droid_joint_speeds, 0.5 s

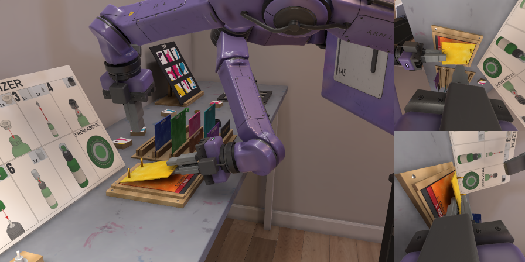R joints 96 -4 45 100 -97 -130 103, 516 -56 917, 87 -41 -26, 24 -11 96, 11. L joints 109 -3 52 47 -6 -88 125, 594 -35 1028, -13 -27 -96, 91 -42 0, 0. Torso joints 791. Base. Camera 553 752 1273, -11 -94 -32, -99 11 -1

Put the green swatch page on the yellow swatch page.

[0.15, 0.16, 0.16, 0.33, 0.16, -0.04, 0.00, 0.85, 0.00, 0.00, 0.00, 0.00, 0.00, 0.00, 0.00, 1.00, 0.000, 0.000, 0.000, 0.000]
